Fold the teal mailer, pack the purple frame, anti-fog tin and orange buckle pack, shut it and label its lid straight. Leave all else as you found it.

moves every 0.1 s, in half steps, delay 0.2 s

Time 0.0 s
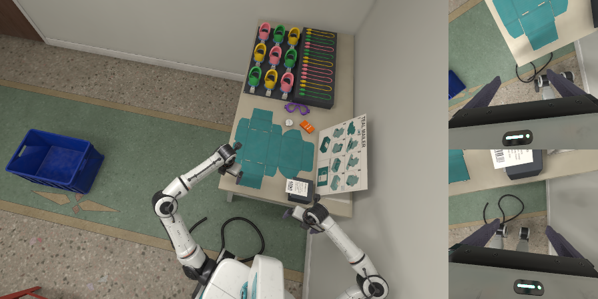C566 R591810295500600500587500451128e636755236 L505797350500600500587500451128e447736302

hold
R500496500 L500496500
R500488500e500488500 L500488500e500488500
R500478500e500476500 L500478500e500476500
R500466500e500466500 L500468500e500466500
R500458500e500460500 L500458500e500460500
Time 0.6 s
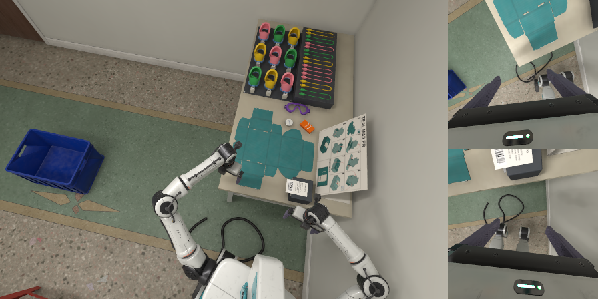C566 R591807295500600500587500451128e636752236 L505794350500600500587500451128e447733301

R500448500e497454500 L500448500e501454499
R500450500e497454500 L500450500e501456499
R500458500e500458500 L500456500e500458500
R500458500e500458500 L500458500e500458500
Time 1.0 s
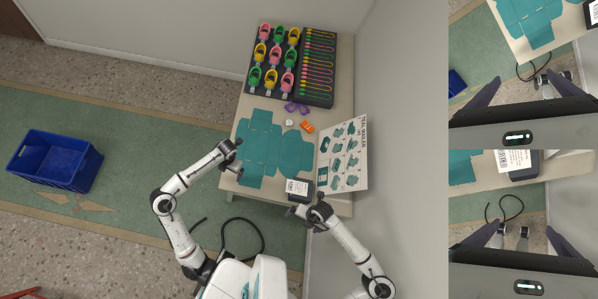C566 R591797295500600500587500451128e635743236 L505783350500600500587500451128e448724301

R500460500e500460500 L500460500e500458500
R500460500e500460500 L500460500e500460500
R500460500e500460500 L500460500e500460500
R500460500e500460500 L500462500e500460500
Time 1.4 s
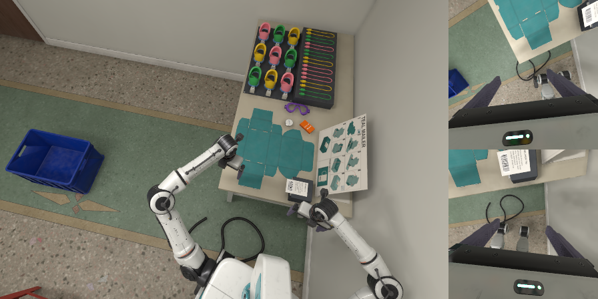C566 R591788295500600500587500451128e635734236 L505774350500600500587500451128e448715301

R500460500e500460500 L500460500e500460500
R500460500e500460500 L500460500e500460500
R500460500e500460500 L500460500e500460500
R500462500e500460500 L500462500e500460500
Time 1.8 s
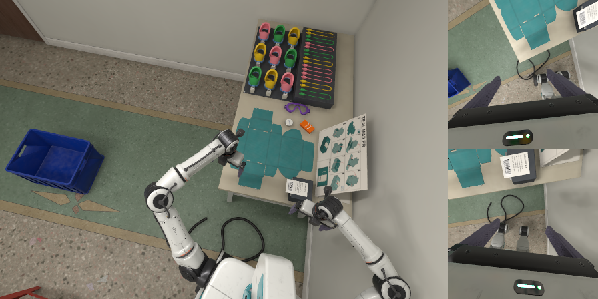C566 R591779295500600500587500451128e635725236 L505765350500600500587500451128e448706301

R500462500e500460500 L500460500e500460500
R500462500e500462500 L500460500e500460500
R500462500e500462500 L500462500e500462500
R500462500e500462500 L500464500e499462501
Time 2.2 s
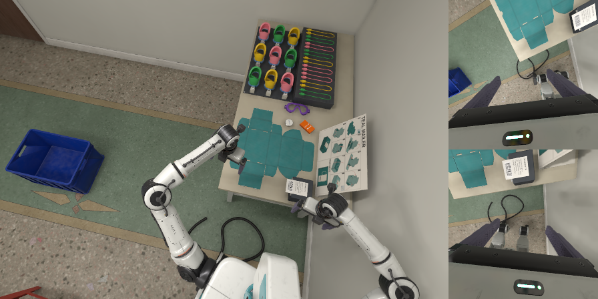C566 R591770295500600500587500451128e635716236 L505757350500600500587500451128e448697301

R500466500e501462501 L500468500e499462501
R500476500e503468500 L500474500e497466503
R500486500e503480500 L500486500e499480501
hold
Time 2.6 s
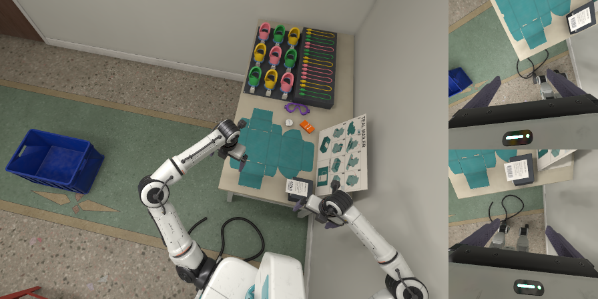C566 R591763295500600500587500451128e636708236 L505750350500600500587500451128e447689302

hold
hold
hold
hold
B500500501
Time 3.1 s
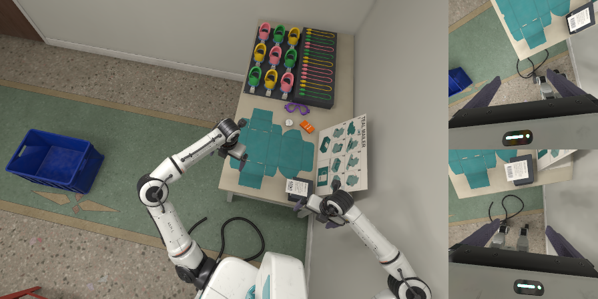C566 R591762295500600500587500451128e636707236 L505749350500600500587500451128e447688302

B500500505
B500500511
B500500517
B500500523
L497500500 B500500529
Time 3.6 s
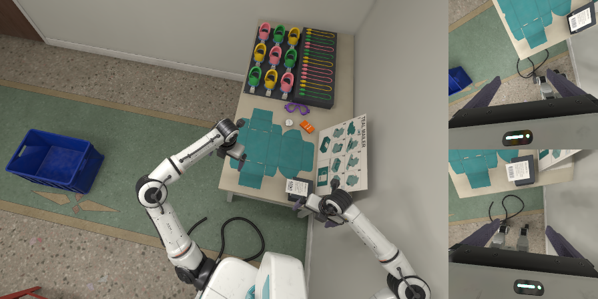C566 R589762297500600500588500453128e635707239 L502749349500600500588500453128e445688299

R499500501 B500500535
B500500540
B500500545
B500500550
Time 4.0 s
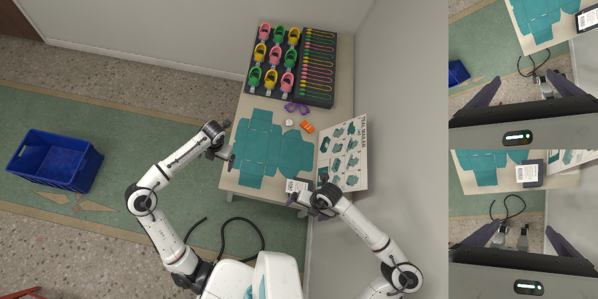C566 R581762303500600500592500462128e631707251 L488749346500600500592500461128e436688291

B500500555
B500500560
L499500499 B500500564
B500500567
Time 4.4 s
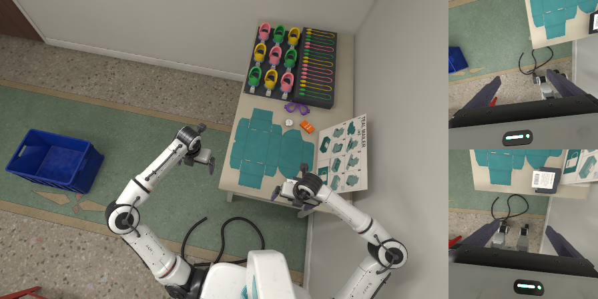C566 R565762311500600500597500477128e623707268 L467749339500600500597500477128e423688275

B500500571
R499500499 B500500574
B500500577
B500500579
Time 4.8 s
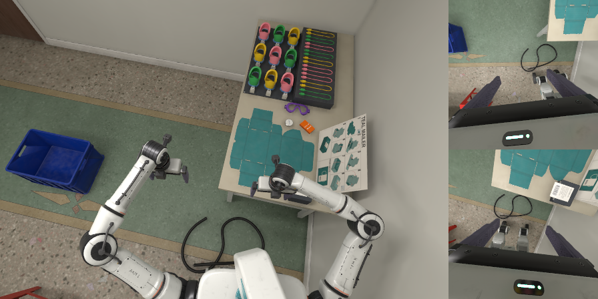C566 R543762318500600500600500498128e608707289 L441749325500600500600500498128e411688252

L499498499 B500500581
B500500583
B500500584
L500500500 B500500584
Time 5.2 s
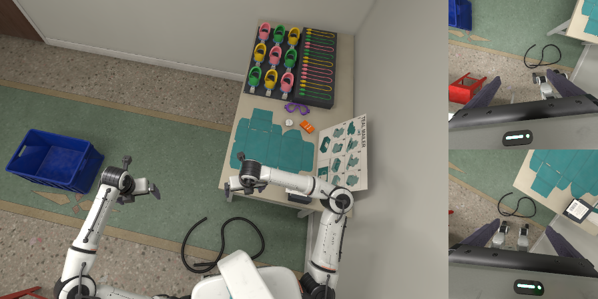C566 R516762319500600500598500522128e586707307 L415749302500600500598500522128e404688223

B500500584
B500500584
B500500584
B500500583
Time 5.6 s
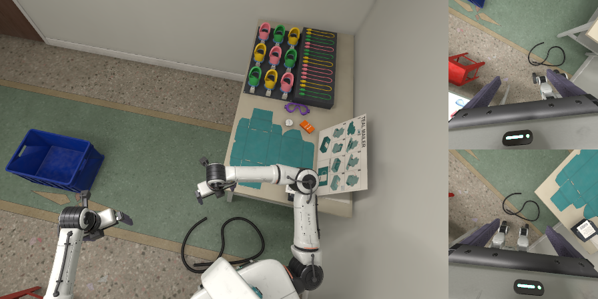C566 R488762314500600500589500546128e558707320 L395749271500600500589500546128e405688193

B500500581
B500500578
B500500576
B500500573
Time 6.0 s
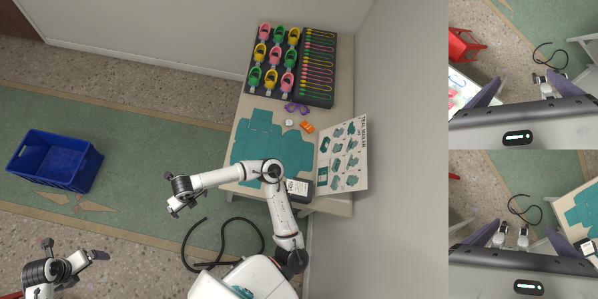C566 R463762302500600500574500567128e530707326 L384749237500600500574500567128e412688164

B500500570
B500500567
B500500563
B500500559
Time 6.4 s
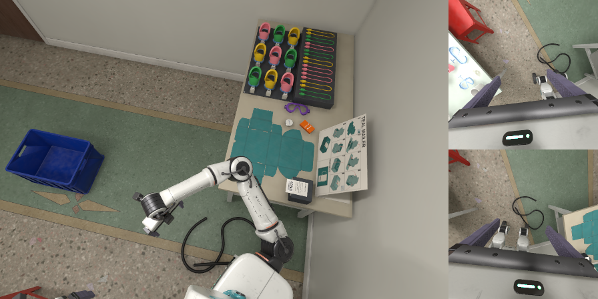C566 R444762287500600500558500582128e505707325 L381749206500600500558500582128e425688142

B500500554
L500500503 B500500549
B500500544
B500500539
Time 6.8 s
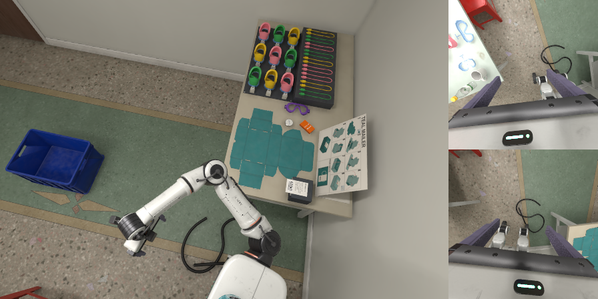C566 R432762272500600500542500591128e485707320 L384749181500600500542500591128e438688126

B500500533
R500500503 B500500527
B500500522
B500500516
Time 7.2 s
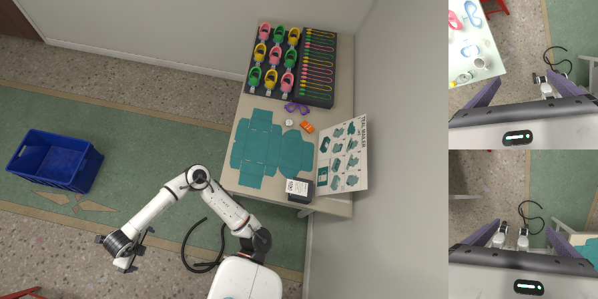C566 R425762261500600500532500595128e474707316 L388749166500600500532500595128e447688118

L499500501 B500500510
hold
L500500503 B502500498
B506500494
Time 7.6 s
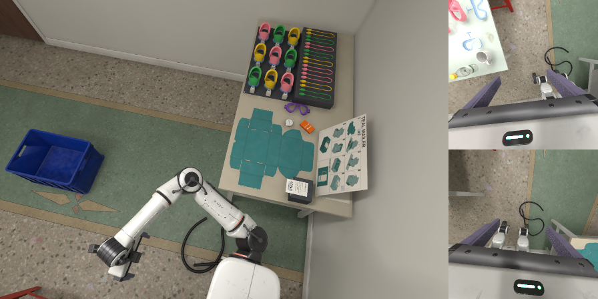C566 R423762257500600500528500596128e471707314 L390749161500600500528500596128e450688116

B510500491
B514500488
B519500485
B523500481
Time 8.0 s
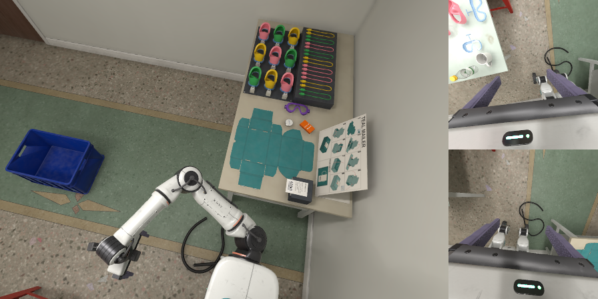C566 R421762260500600500530500596128e470707317 L386749164500600500530500595128e444688119

R499500501 B527499477
B530499474
R500500503 B534499471
L499500501 B538499468
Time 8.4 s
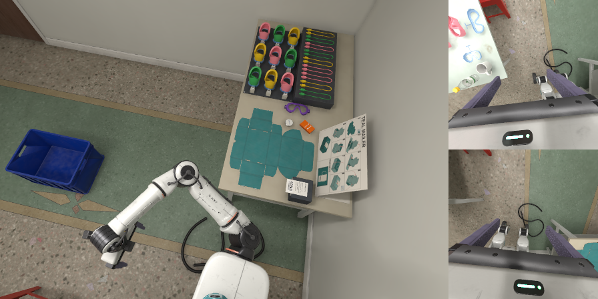C566 R414762270500600500535500593128e466707324 L373749176500600500536500593128e427688128

B542499465
B545498462
B548498459
B551498456
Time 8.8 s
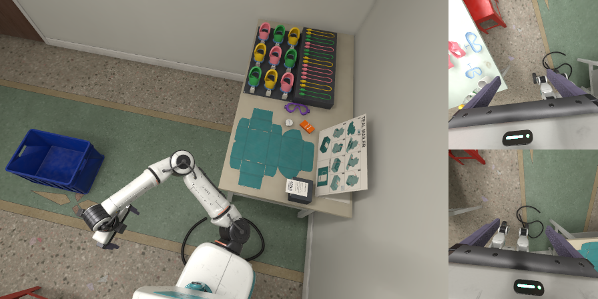C566 R405762286500600500545500589128e462707335 L354749197500600500545500589128e401688145

B554498454
B557497451
L500500503 B560497449
R501500501 B563497447
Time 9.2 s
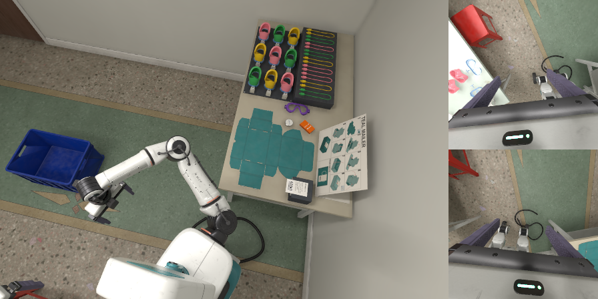C566 R395762309500600500557500582128e458707351 L333749228500600500557500582128e371688171

B565497445
B566497444
B568496442
B570496440
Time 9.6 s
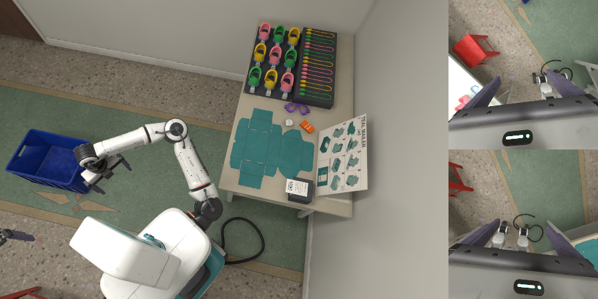C566 R387762339500600500569500572128e456707369 L312749269500600500570500572128e340688207

B571496439
B572496439
B573496438
B574496437
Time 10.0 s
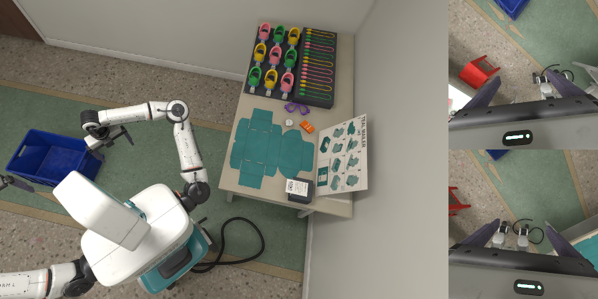C566 R384762373500600500581500558128e457707390 L298749318500600500582500558128e314688252

B575495436
B575495436
B575496436
R503500500 B574496437
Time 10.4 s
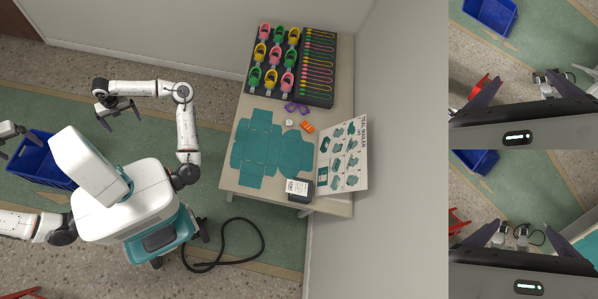C566 R388762409500600500591500541128e463707412 L292749372500600500591500541128e295688304

B574496437
B573496437
B572496438
B571496440
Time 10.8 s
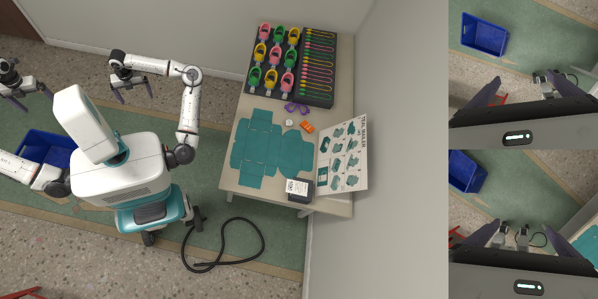C566 R398762443500600500597500523128e473707431 L298749425500600500597500523128e287688358

B570496441
R500500500 B569496442
B567496443
B564497445
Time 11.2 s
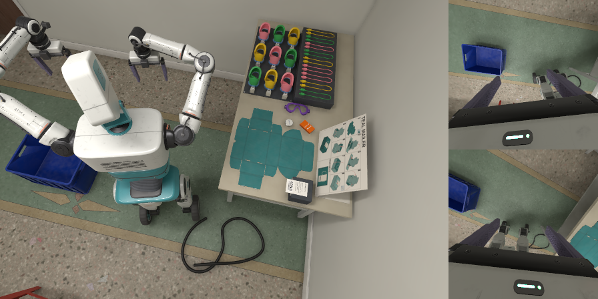C566 R415762473500600500600500504128e486707448 L312749474500600500600500504128e290688410

B562497447
B559497449
B557497451
B554498454
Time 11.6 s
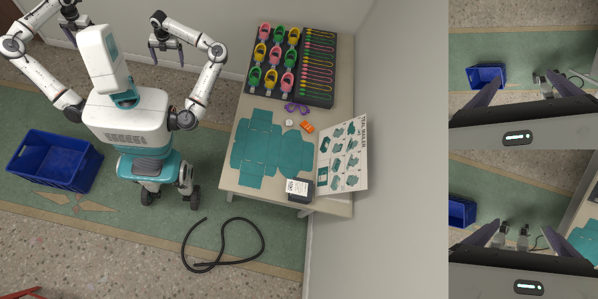C566 R434762498500600500599500488128e499707461 L333749516500600500599500487128e300688455

B551498457
L499500499 B548498459
B545499462
B541499465
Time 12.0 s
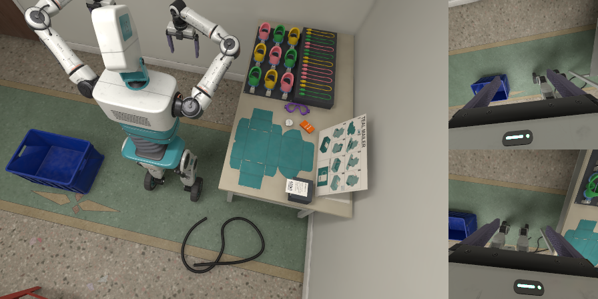C566 R453762515500600500597500474128e512707469 L355749547500600500596500474128e314688490

B538499468
R499500499 B534499471
B530499474
L499500499 B526499477
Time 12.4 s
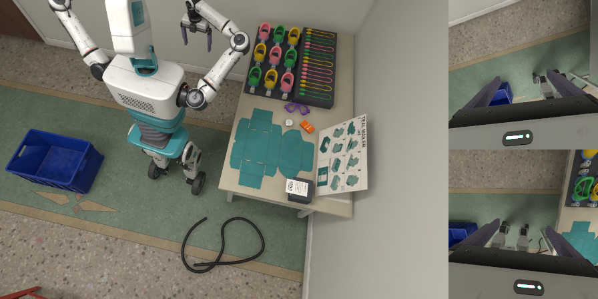C566 R468762527500600500593500464128e522707475 L375749569500600500593500464128e327688516

B522500481
B518500485
R497498500 L497500500 B514500488
B510500491
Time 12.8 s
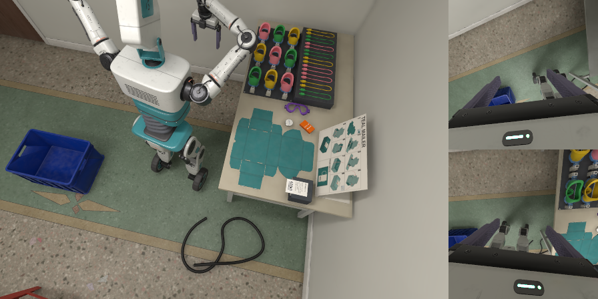C566 R479763533500600500591500458128e528707477 L389749581500600500591500458128e336688530

L499498499 B506500495
B503500498
B500500495
B500500488
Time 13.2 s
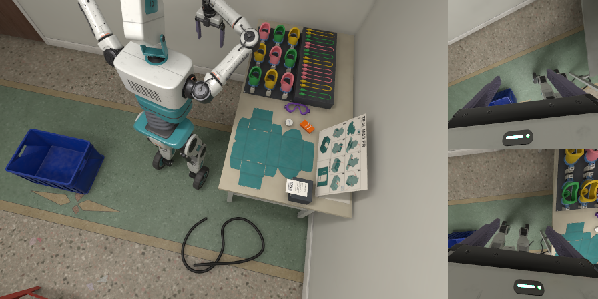C566 R482762535500600500590500456128e530707478 L393749585500600500590500456128e338688534

B500500480
R503502500 L503500500 B500500472
B500500465
R501500499 B500500458
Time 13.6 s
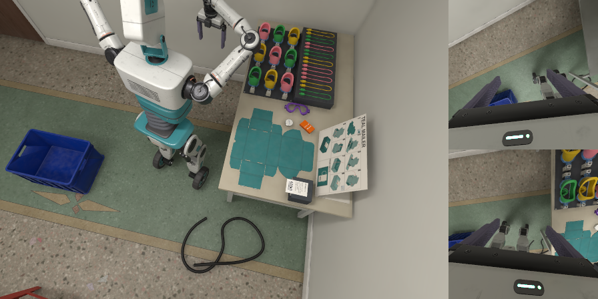C566 R486762532500600500588500452128e531707471 L399749586500600500588500452128e343688538

L503500500 B500500452
B500500445
B500500440
B500500435
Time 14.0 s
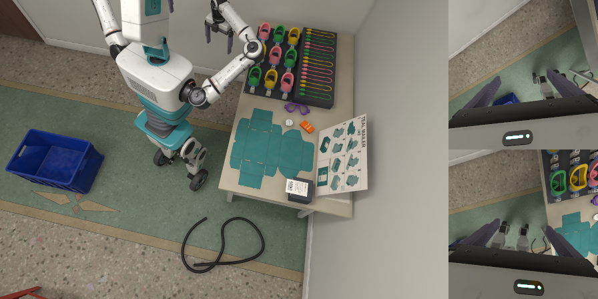C566 R497762522500600500580500440128e534707454 L418749587500600500580500440128e358688548

B500500430
R501500499 B500500426
B500500423
L501500499 B500500421
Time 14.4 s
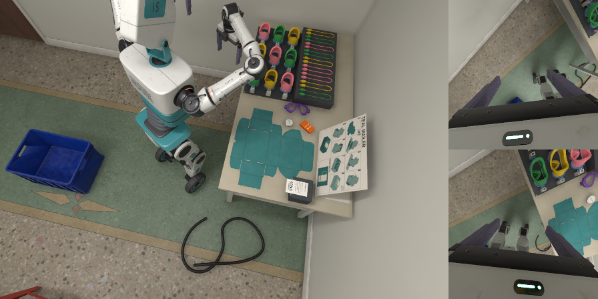C566 R511762504500600500566500425128e533707430 L447749584500600500566500425128e381688558

B500500419
B500500418
B500500418
B500500418
